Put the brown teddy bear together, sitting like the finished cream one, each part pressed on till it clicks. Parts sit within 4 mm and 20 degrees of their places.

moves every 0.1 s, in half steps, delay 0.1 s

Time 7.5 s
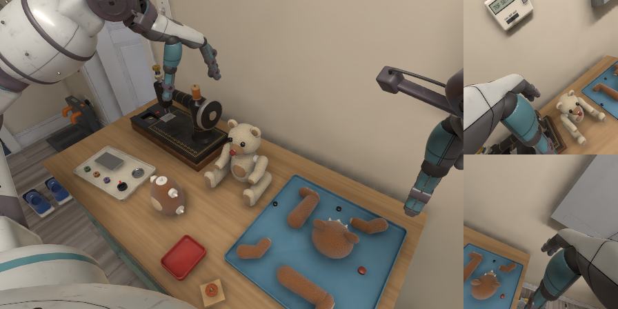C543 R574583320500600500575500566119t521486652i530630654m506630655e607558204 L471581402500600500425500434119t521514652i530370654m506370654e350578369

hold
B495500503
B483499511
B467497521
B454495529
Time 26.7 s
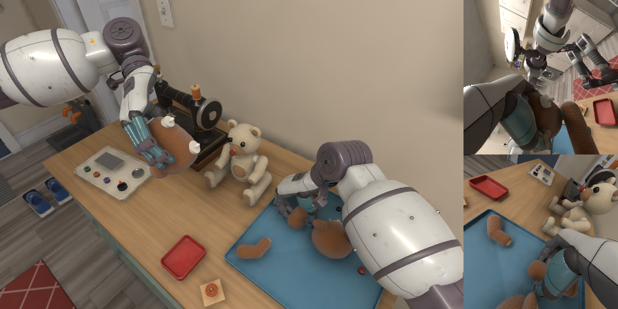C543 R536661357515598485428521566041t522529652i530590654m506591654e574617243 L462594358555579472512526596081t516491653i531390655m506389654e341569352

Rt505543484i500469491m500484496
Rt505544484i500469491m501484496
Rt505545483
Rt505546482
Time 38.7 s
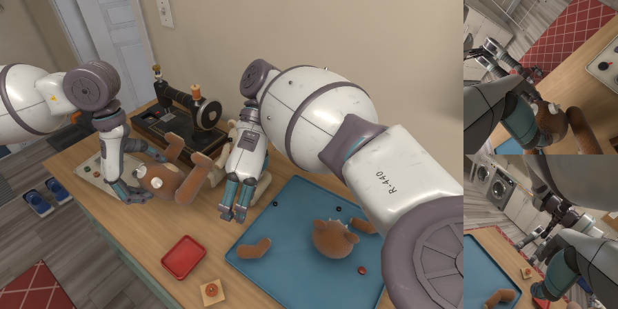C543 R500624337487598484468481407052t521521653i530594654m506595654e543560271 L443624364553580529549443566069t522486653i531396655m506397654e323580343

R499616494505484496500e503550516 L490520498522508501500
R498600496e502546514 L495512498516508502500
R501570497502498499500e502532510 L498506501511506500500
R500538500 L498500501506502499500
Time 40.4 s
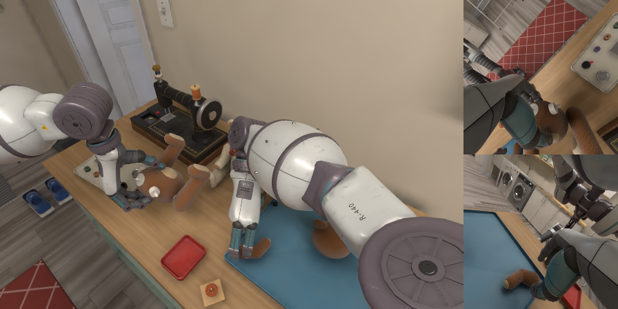C543 R500653336492598483478482404052t521521653i530594654m506595654e543574275 L441628365555574538553434553069t522486653i531396655m506397654e320582341

R497552499495500498500t500502500i500499500m500499500e500554511
R496540495497500499500t500505500i500496500m500496500e506546504
R498524495
R498510496t500504500i500496500m500496500
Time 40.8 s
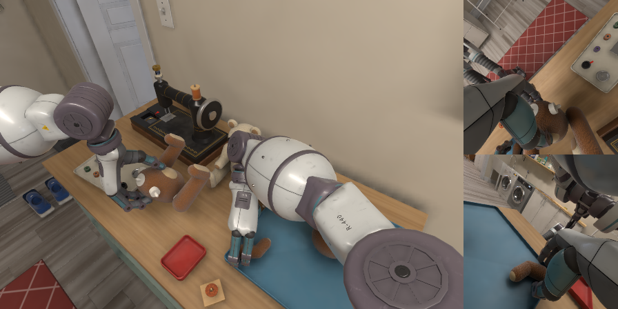C543 R499661336493598481478480404047t521524653i530591654m506592654e543582277 L441628365555574538553434553069t522486653i531396655m506397654e320582341

Rt500504500i500496500m500496500
Rt500505500m500496501
Ri500496501m500496501
Rt500506500i500496500m500496500
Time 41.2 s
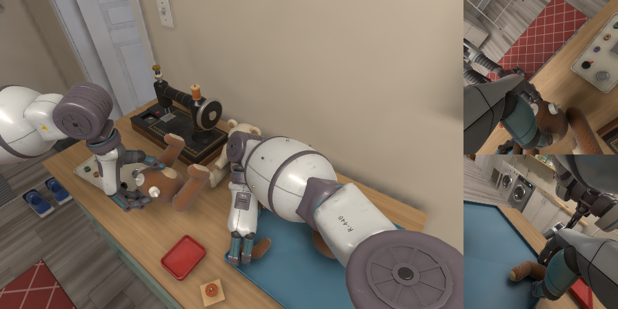C543 R499661336494598482478481404043t521524653i530587654m506588655e543582276 L441628365555574538553434553069t522486653i531396655m506397654e320582341

Ri500495500m500494500
Rt500506500i500494500m500494500
Rt500507499m500495500
Rt500508500i500495500m500494500
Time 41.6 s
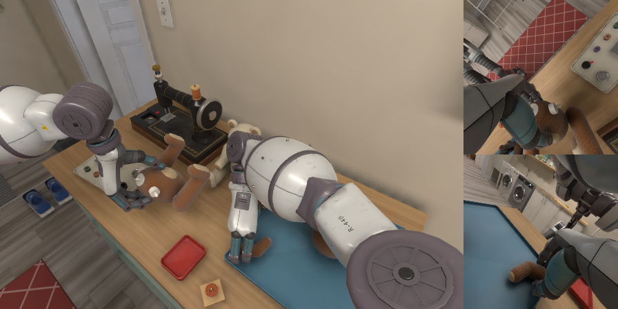C543 R499661336494598482478482404035t521525654i529581655m506580655e544581276 L441628365555574538553434553069t522486653i531396655m506397654e320582341

Ri500494500m500494500
Rt500508500i500494500m500495500
Rt500505499i500499500m500499500
Rt502524494i500489496m500494497
Rt504541486i500478490m501489494
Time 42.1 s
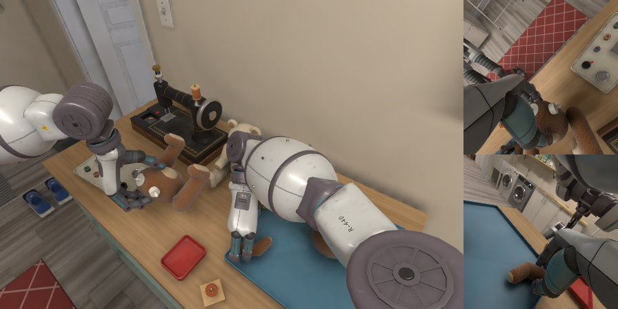C543 R499661336494598482478481404030t521526654i530577655m506577655e544582276 L441628365555574538553434553069t522486653i531396655m506397654e320582341

Rt506553478i499470486m501484492
Ri499470486
Ri496470486m500483492
Rm501481492
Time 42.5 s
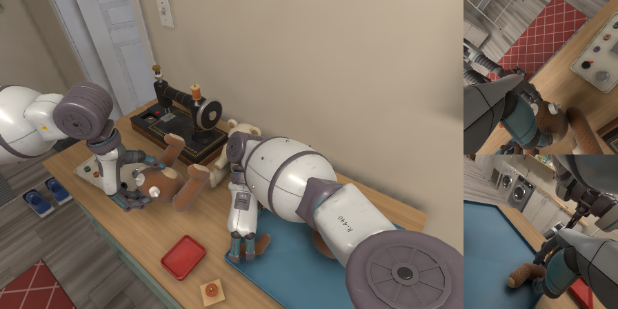C543 R499662336494598482478481404024t519531653i539574654m506577654e543582276 L441628365555574538553434553069t522486653i531396655m506397654e320582341

Rt510548480i494469486
L500500500
R497504499
R500490500
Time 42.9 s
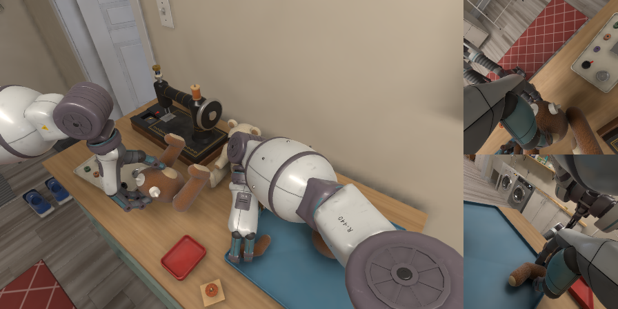C543 R499661336494598481478480405024t520532653i533577655m505577655e543582277 L441628365555574538553434553069t522486653i531396655m506397654e320582341

R499468498i495467484
R492428497503500501500t508546481i495468485m501482491e505452487
R483398492510498502500t507540486i495472488m501484493e509430481
R476398486525492507500t507537487i495473489m501485493e528422459
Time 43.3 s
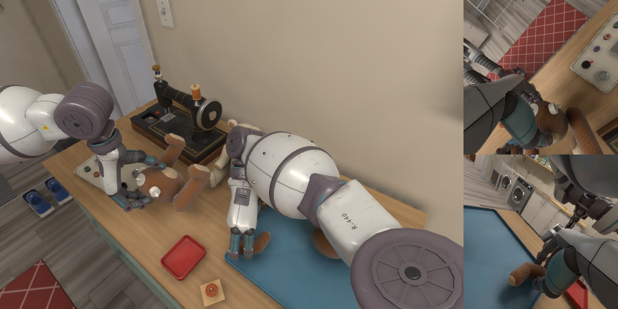C543 R498651335493598482478481404024t521532653i534577655m505577655e545574274 L441628365555575537554434553069t522486653i531396655m506397654e320582341

R472420482538488512500e547432442
R474442481546488515500t506543483i500470487m502485493e555448436
R473454483547488517500t505547481i500467486m502484493e557458431
R471466484547486517500t504549479i503466485e556476434
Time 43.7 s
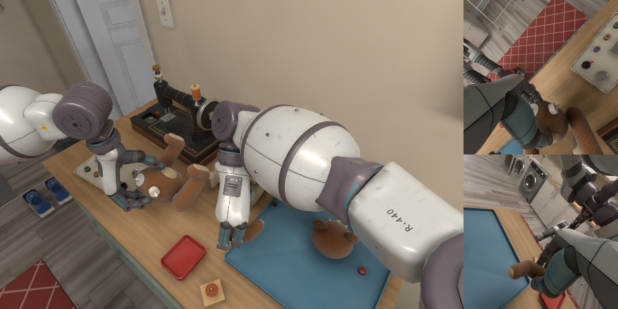C543 R492635333486599510487508401025t526531653i523578654m505574654e555561261 L441628365555574538553434553069t522486653i531396655m506397654e320582341

R468472488546486515500t501549479e554486435
R468480488548486514500t500549479e548490440
R469486490548486514500e550502439
R467488490547486517500e549512441
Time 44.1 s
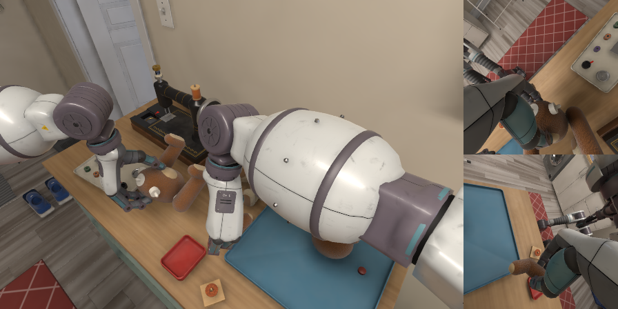C543 R486630332476590537494537407024t527531653i526578655m506574654e563559251 L441628365555574537553434553069t522486653i531396655m506397654e320582341

R466494493547486517500e544516446
R467496495546486515500t499549479
R464498498548486514500
R461502502548486516500
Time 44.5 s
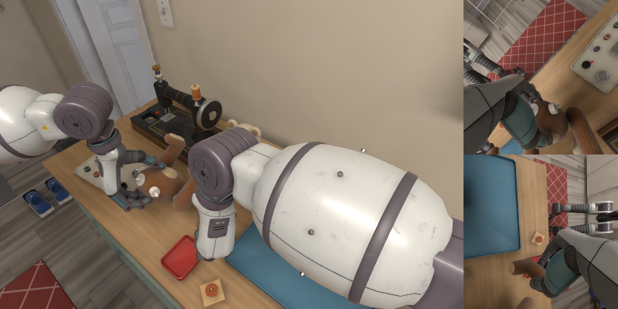C543 R477627332461566564498569427024t526531653i526578655m506575654e574563238 L441628365555574538553434553069t522486653i531396655m506397654e320582341

R461506506548486516500t498549479e529542467
R459508511548486516500e524538474
R453508518546486515500
R442508532541488513500
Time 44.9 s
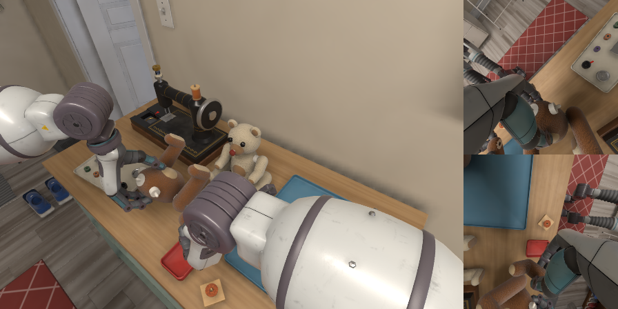C543 R469627334450540577496588452025t525531653i526578655m506575654e578569233 L441628365555574538553434553069t522486653i531396655m506397654e320582341

R437512545533490511500t498549479i503466484
R448510547520494506500
R467506539e478510540
R484502522t502548480i500467485m500481492e484494524
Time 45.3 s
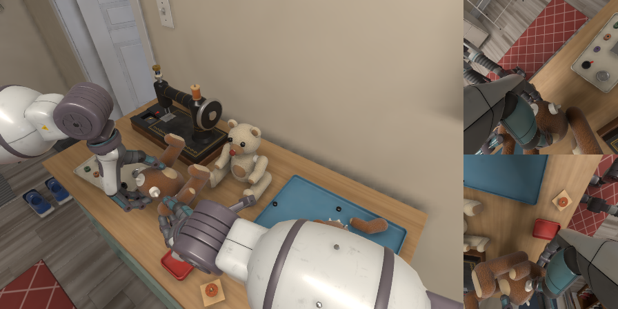C543 R457627342442518580492596473025t520532653i529577655m506577655e577578239 L441628365555574538553434553069t522486653i531396655m506397654e320582341

Rt505545482i499469486
Rt505539487i499473489m500482493
Rt505534489i500476490m502484493
hold
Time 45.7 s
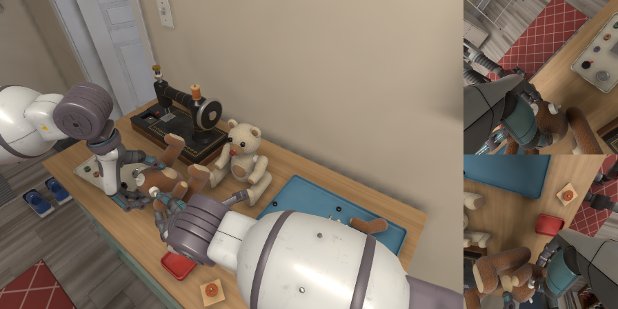C543 R455627345442517580492596474025t517532653i530577655m505578655e575577242 L441628365555574538553434553069t522486653i531396655m506397654e320582341

Ri500476491
R498500501
R498502501t506536489i498477491m500485494
hold
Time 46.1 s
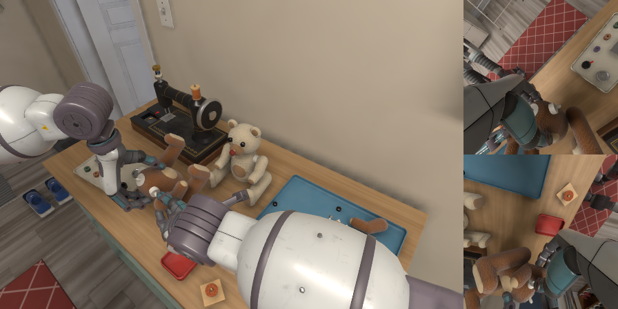C543 R455627345442517580492596474025t517531653i531576655m507577655e575577243 L441628365555574538553434553069t522486653i531396655m506397654e320582341

hold
hold
R499498503493498503500t507536488
R499496507485494505500
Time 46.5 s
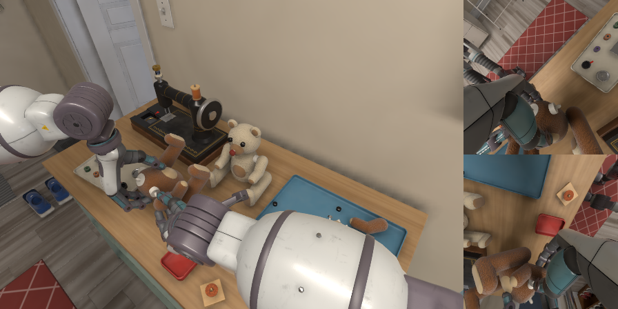C543 R455627345442517580492596473025t518531653i530576655m506577655e575577243 L441628365555574538553434553069t522486653i531396655m506397654e320582341

R498496510481492506500
R498496510481492506500
R496496511
R494498511
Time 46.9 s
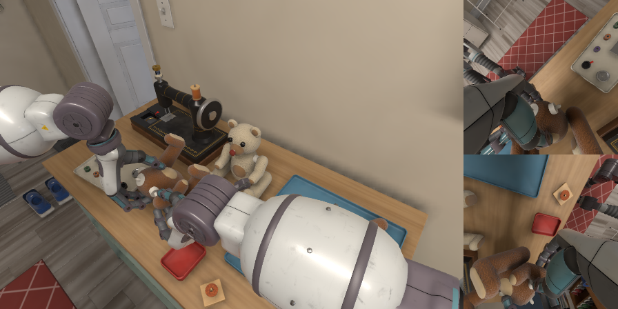C543 R454627347437525574490591460025t520530653i530576655m506576655e573579245 L441628365555574538553434553069t522486653i531396655m506397654e320582341

R490500511
R490500513
R489498516
R489498516t506537488e490496513
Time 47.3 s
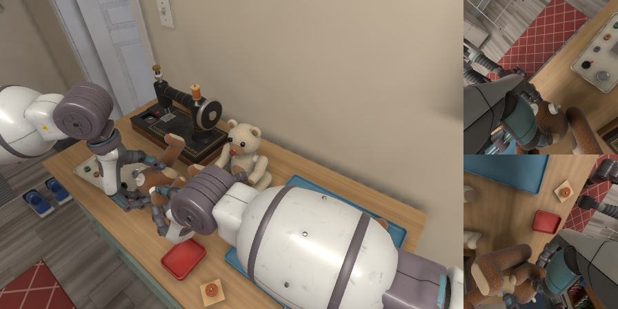C543 R452627349437525574490591460025t520530653i530576655m506576655e572580247 L441628365555574538553434553069t522486653i531396655m506397654e320582341

R488498518t507539486i499475489e488496516
R486498522t508544484i499472488m501485494e485496520 Lt501449486i497536493m501519496
R483500525t508548481i499470486m501483493e484500522
R482498528t507550479i499469486e484502522 Lt501449486i498535493m499518496
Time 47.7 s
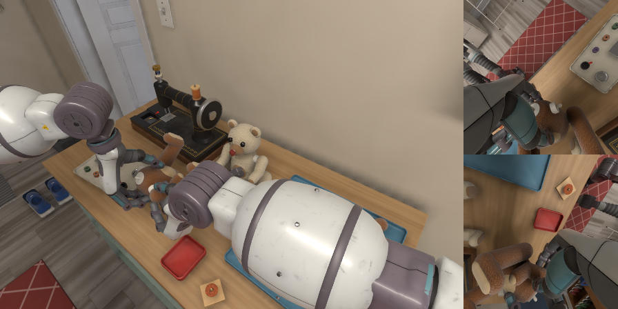C543 R451627351437526574490591460025t520530653i530576655m506576654e570579250 L440628366555575538554434552069t525486653i532396655m507397654e320582341

R480500529t507550478e481506526
R481498526e482502523
R491500510e491500510
R502500495e506502493
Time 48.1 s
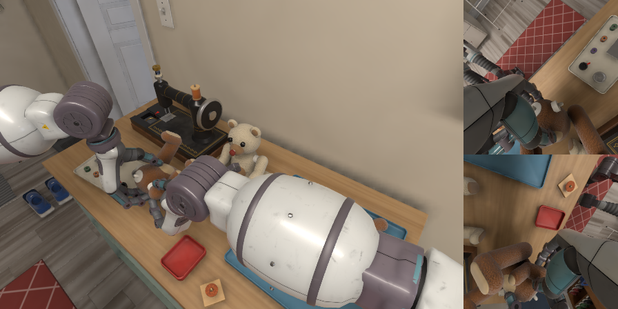C543 R449627353437526573490591459024t520531653i532576654m506576654e569579252 L440628367555574538554434552068t530487653i535396655m507399654e319582341

R507502486e510502487
R509500485e512500484
R508502488e510500487
R505502491e507500490 Lt503449486m501518496
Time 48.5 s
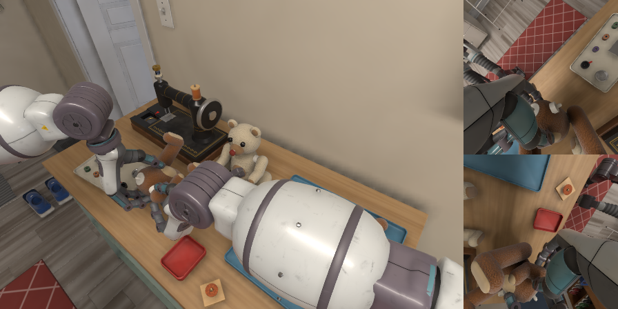C543 R451627350437525574490591460024t520532653i533576655m506577655e571579248 L441628365555574538554434552069t524486653i532396655m505398654e320582341

Re504498494
hold
hold
Lt506449486
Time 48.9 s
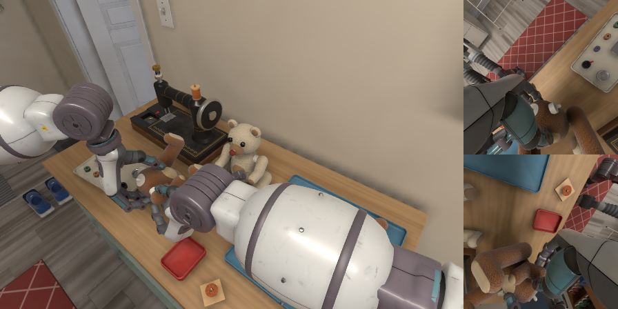C543 R452627349437525574490591460024t521532653i533576655m507577655e571579248 L441628364555574538553434552069t523486653i532396655m504398654e320582341

Rt504538487i497476490m500486494
Rt501514497i498492497m500495498
Rt500499500i500501500m500501500
hold
R503500497i501501500m500501500
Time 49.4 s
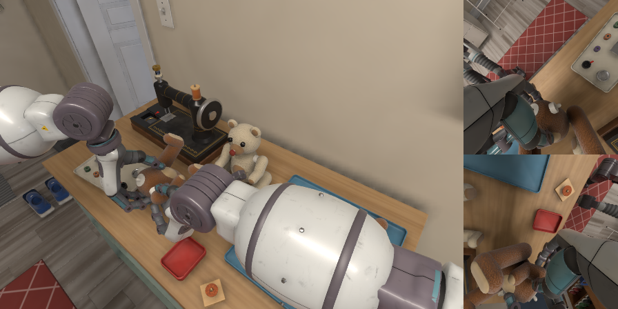C543 R452627349437525574490591460028t521529654i532578655m506577655e571579248 L441628365555574538554434552069t524486653i532396655m504398654e320582341

Rt500501500m500501500 Lt506449486
R505498496t500499499i500503500m500503500
R521496484t500497500i499507500m500508500
R544492470498500501500t501494500i498510500m500510500e532502453
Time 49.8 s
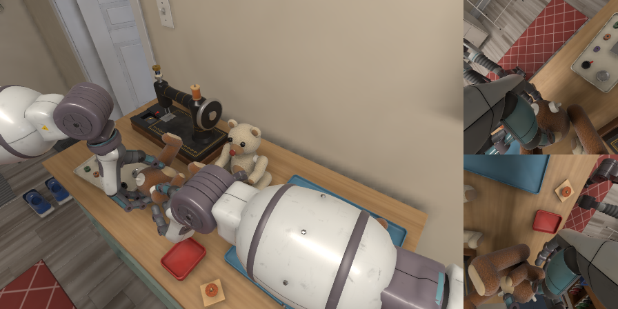C543 R454626348437525574490591460033t521528653i533581655m506581655e573579246 L441628365555574538553434552068t528486653i532396655m504399654e320582341

R576490464497504503500t501493500i498511500m500512500e547508427
R598490465497508508500t501494500i498510500m500510500e551518412
R602496473489520516500t500498500e548524411 L501498497505510498500
R592502481483532525500e539526420 L502500499510520498500
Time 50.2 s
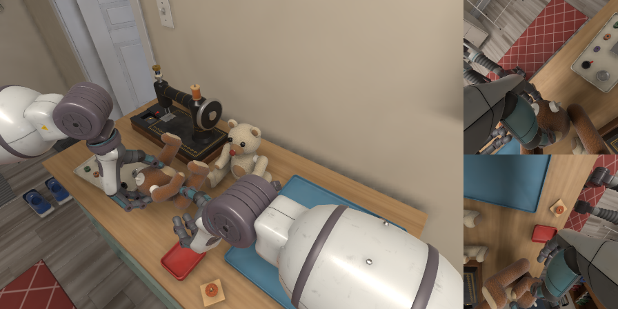C543 R470625341440524576484590459051t521521653i531593655m506593655e581581233 L441628365556574537554433552068t528486653i532396655m504399654e320582341

R579504487480538529500e530524430 L502500499515528495500
R575504491480538529500e525520437 L504500498517532495500
R574504494480538529500e522516440 L507500495519536494500
R575502496480538529500e517510444 L510498493519538494500
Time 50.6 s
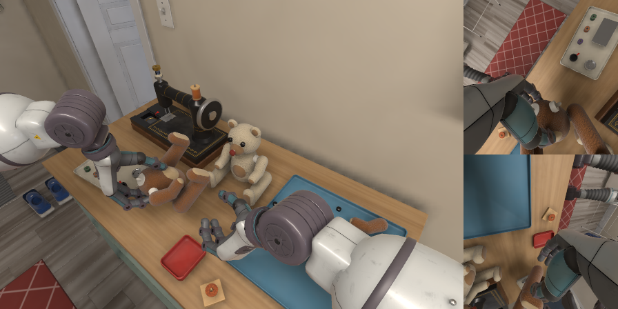C543 R488625339457526587454577455053t521521653i530595655m506595655e588586217 L442628364566568532561427532068t529486653i532396655m504399654e317584339

R573506496478538529500e516514447 L512498493521538493500
R572504499480538529500e512510453 L513498494521538493500t501449486m502516496
R571508502480538529500e512506453 L515500494519538494500
R570504504480538529500e507500462 L516498493519538494500
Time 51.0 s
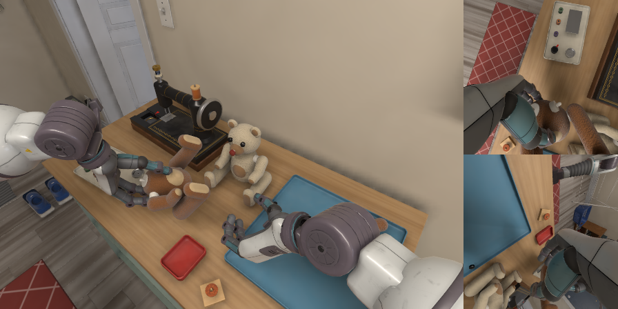C543 R507627339479533592425554463053t521521653i530595655m506595655e592588204 L446627362577561519562422499068t528486653i532396655m504399654e313589336

R567506503480538529500e506498464 L516498493521538493500
R567506503480538529500 L516498493521538493500
R568506505480538529500 L518498492520540491500
R566506506480540529500 L521498493520540491500
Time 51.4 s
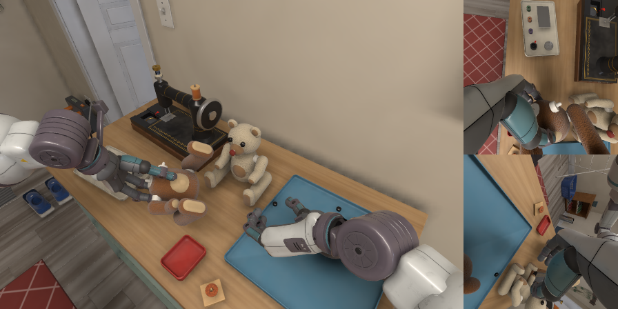C543 R522629340496545589407531481053t521521653i530595655m506595655e593588197 L450627360583555504554421470068t528486653i532396655m504399654e310592333

R566508506480540529500e503488477 L521498493521540493500
R564508507480538529500e502482479 L520498491521540493500
R565508509480538529500e501484487 L520498491521540493500
R565506509482538528500e499478487 L521496493520540491500
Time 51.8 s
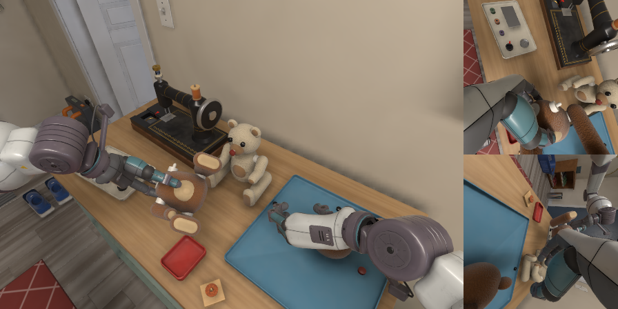C543 R536631341510559580401509506053t521521653i530595655m506595655e593586193 L455627358584552487537426444068t528486653i532396655m504399654e308595331

R565510509479538527500e499478492 L523496492520540491500
R564506511480538529500e498480496 L525494491522542490500
R563514509480540529500e498484501 L525500491521542493500
R566508510482540528500e496474502 L525496493521542493500
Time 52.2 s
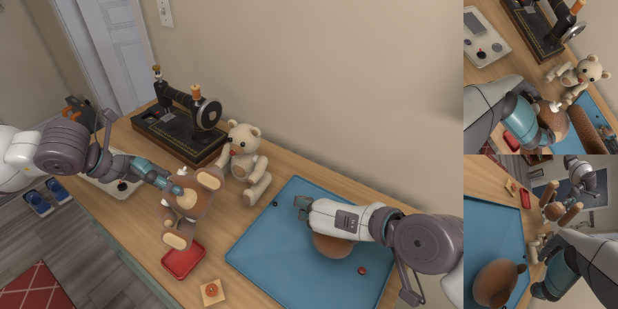C543 R551634342517573566406491534053t521521653i530595655m506595655e593582192 L460626355580551469513435425068t528486653i532396655m504399654e307596331

R564510511479538527500e495472509 L525494493523542492500
R564510511479538527500e496472511 L525494491522542490500
R561516510480538529500e493472514 L526496491520544491500
R560514513480538529500e494474511 L527496492520544491500
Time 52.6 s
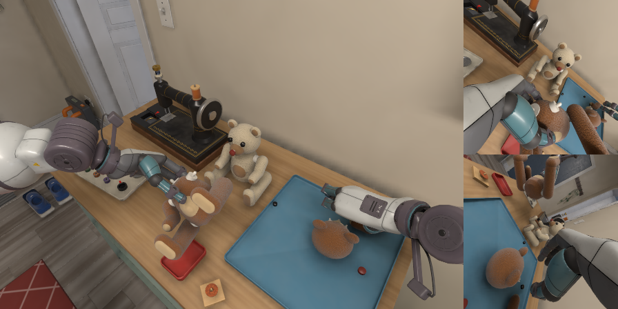C543 R563636344517584552420481557053t521521653i530595655m506595655e592578193 L465625353572554455487447416068t528486653i532396655m504399654e309594332

R560516513480540529500e493474518 L526496491523544492500
R559516511481540526500 L526494491523544492500
R557518510481538526500 L526492491523546492500
R555522511481536526500 L525496491523546492500
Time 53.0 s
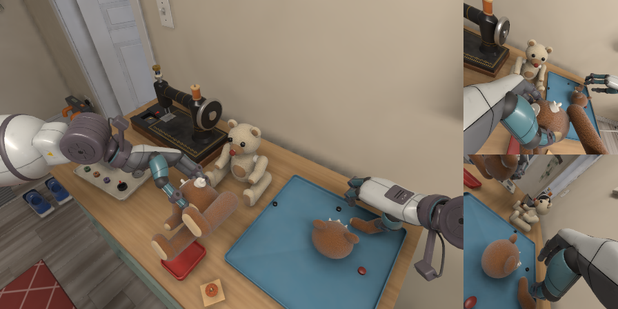C543 R575640345510593535445476580053t521521653i530595655m506595655e591573197 L470625350557559443457462418068t528486653i532396655m504399654e313591336

R551522512481536526500 L524496494522546490500
R546524510482534523500e490480526 L523496492522546490500
R536526506488524516500 L519494494523544492500
R528528503492512508500 L515494494523542492500
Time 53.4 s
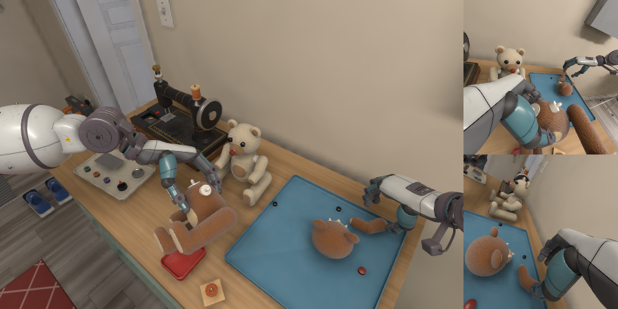C543 R585646347497598520473480594053t521521653i530595655m506595655e589570204 L475624348537568437426480435068t528486653i532396655m504399654e321585342

R518524501499506503500 L511496495517534495500
R507518501500502500500 L505498498511522495500
L502498499505510498500
R498500501 Lt501448486
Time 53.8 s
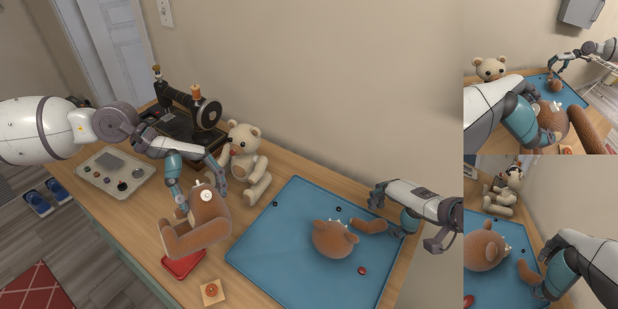C543 R588650347496598518475481595053t521521653i530595655m506595655e589573205 L476624347528573438415489448068t528486653i532396655m504399654e325583345

hold
L500498500
hold
hold
hold
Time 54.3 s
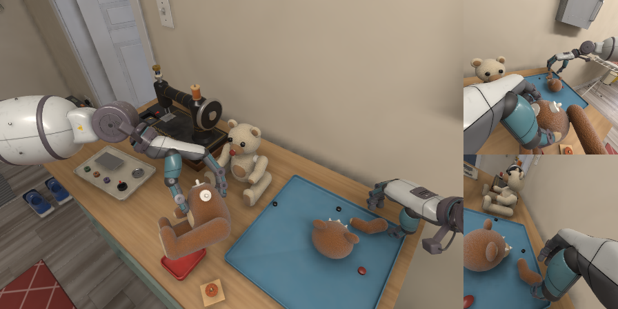C543 R588650347496598519475481595053t521521653i530595655m506595655e589573205 L476624347528573438415489448068t527486653i532396655m504399654e325583345

R502498499
L500498500
hold
L500498500
hold
R500508500502500499500
R503524501504498500500
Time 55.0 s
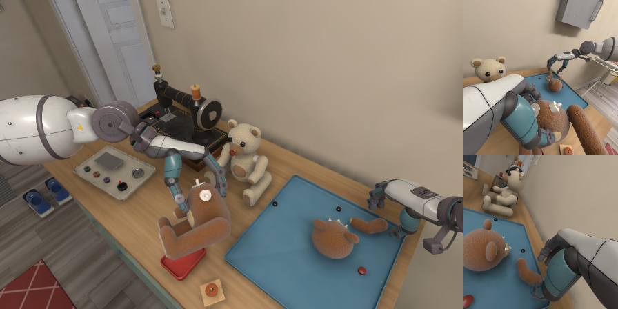C543 R588650347496598519475481595053t521521653i530595655m506595655e590573205 L476624347528573438415489448068t527486653i532396655m504399654e325583345

R506542504507498501500e507538501
R507552506e505540502
R501546508504500500500t500505500i500495500m500496500e503534507 Le503504501
R499530507t500507500i500494500m500494500e501522508
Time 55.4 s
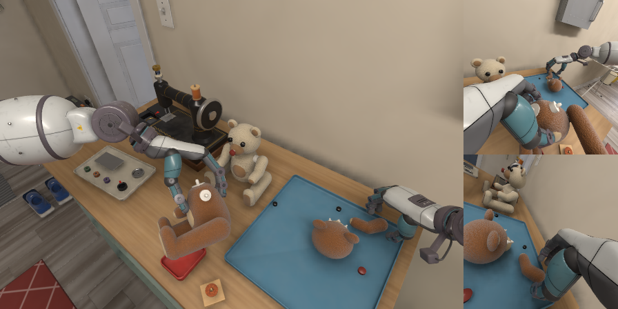C543 R589657348496598522475478594053t521521653i530595655m506595655e590579205 L476624347528573438415489448068t527486653i532396655m504399654e325583345

R499518503i500494500e501512506
Rt500505499i500496499m500498499
Rt502520496i499487497m500494498
Rt504536489i499477493m500488496
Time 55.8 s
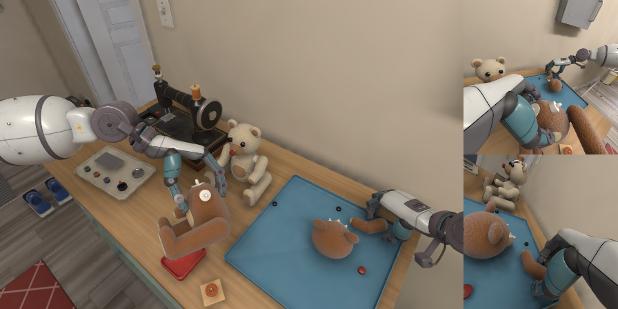C543 R589661349496597523475477594042t521526653i530588655m506589655e591582206 L476624347528573438415489448068t526486653i532396655m504399654e325583345

Rt505545482i499471490m500484495
Ri500473490
Rt505541483i500470489m500486495
hold
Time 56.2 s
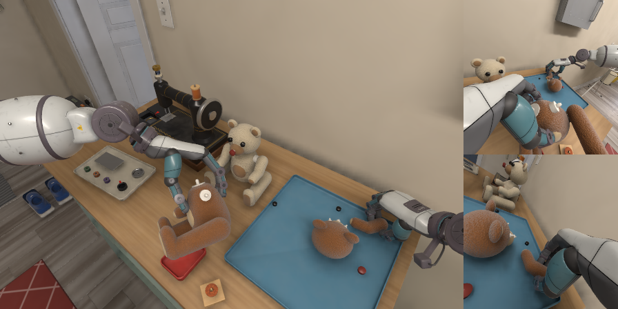C543 R589661349496597523474477594027t521537651i529583653m506585653e591582206 L476624347528573438415489448068t527486653i532396655m504399654e325583345

Rm501485495
hold
R500500500
R498488501
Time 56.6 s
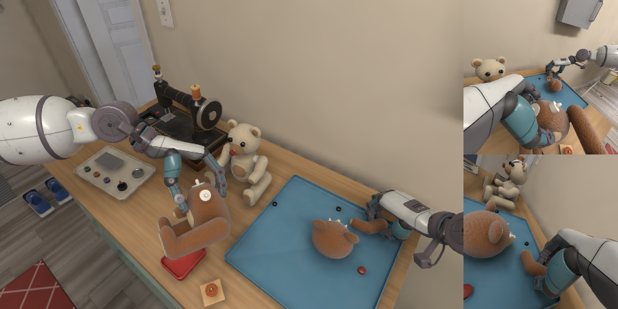C543 R589661349496597523475477594026t521536652i530582654m506584653e591582206 L476624347528573438415489448068t526486653i532396655m504399654e325583345

R495466498 Lt503449486
R482428493e496452486 Le500502500
R466400487500498500500e493432479
R447392480506492499500e496444462
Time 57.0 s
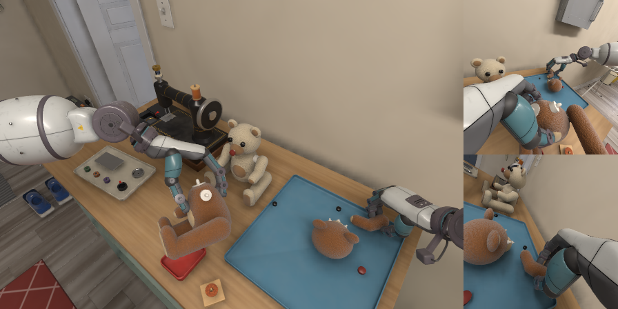C543 R587654349496597523475476594026t521536652i530581654m507584653e590577204 L476624347528573438415489448068t527486653i532396655m504399654e325583345

R432400475513484501500e502470451
R424416470518478501500t507542481i499472489e507494447
R416422469521476502500e509508446
R409430468521474502500
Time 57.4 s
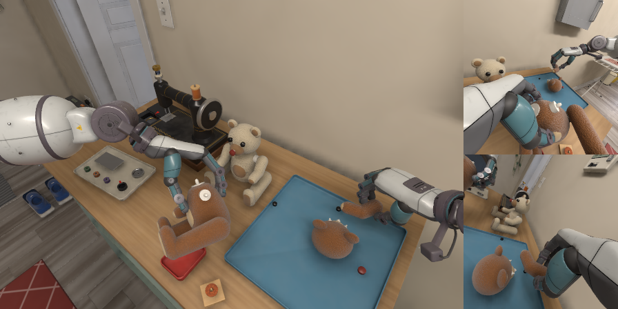C543 R574633344494595531465469588026t521536652i530581654m507584653e590569195 L476624347528573438415489448068t527486653i532396655m504399654e325583345

R405432468522472501500
R402440467523470503500e510538463
R400446467523470503500
R396450467525470502500
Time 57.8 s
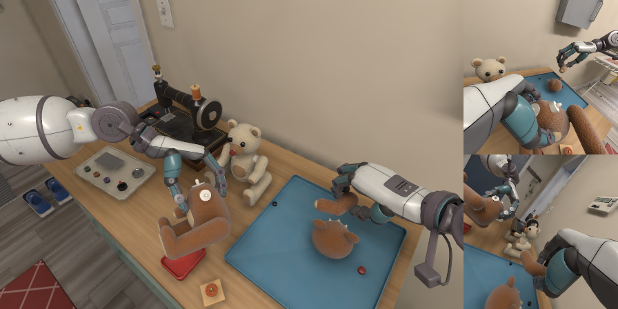C543 R554618338487589544449456574026t521536652i530581654m506584653e592573185 L476624347528573438415489448068t527486653i532396655m504399654e325583345

R392454469525468502500
R393460471526468504500e507554497
R392464473528468503500
R388468475528468503500
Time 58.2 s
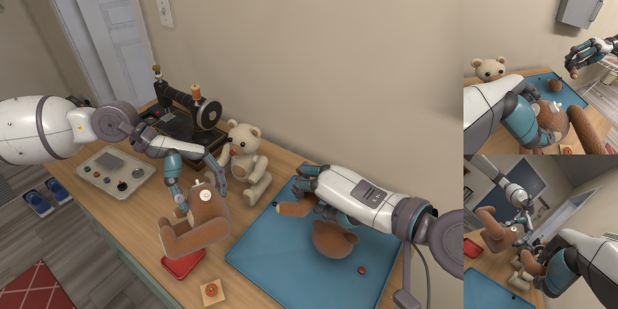C543 R531608331476580555435444552026t521536652i530581654m506584653e594583182 L476624347528573438415489448068t527486653i532396655m504399654e325583345

R385476476527466501500
R383484484527466501500e499570548
R384492490528468503500e493576560
R383506503525472502500e486600578
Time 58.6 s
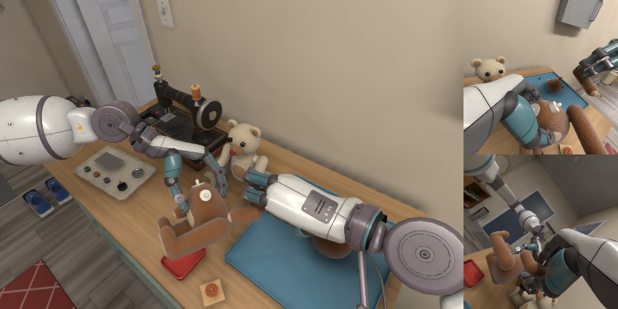C543 R506602327463568562426437524026t521536652i530581654m506584653e594595188 L476624347528573438415489448068t527486653i532396655m504399654e325584345

R393520514519476503500e478606588 Lt504448486m501517496
R425532522510486502500
R460526524
R484516514
